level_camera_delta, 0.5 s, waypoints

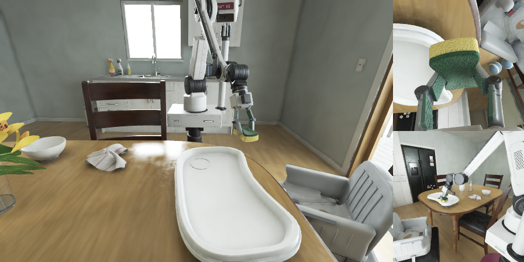R 207 265 683, 13 88 -45, 95 1 30, 42. Camera 1163, 1 37 93, 100 -2 0

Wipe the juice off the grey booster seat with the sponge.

R631518487499427498497
